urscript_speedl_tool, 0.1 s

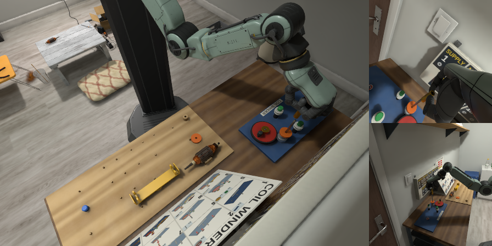R 314 486 339, 4 100 -4, 71 -6 -70, 2, tips 22 39 128, 25 68 131, 8 54 78, -13 51 69. Base. Camera 673, -4 84 54, 100 5 0

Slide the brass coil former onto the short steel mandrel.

speedl(in_tool([0.003, -0.005, 0.007, 0.00, 0.00, 0.00]), a=5)
rq_move(255)
set_thumb([0.000, 0.000, 0.000])
set_index([0.000, 0.000, 0.000])
set_middle([0.000, 0.000, 0.000])
set_ring([0.000, 0.000, 0.000])
set_base([0.000, 0.000, 0.00])
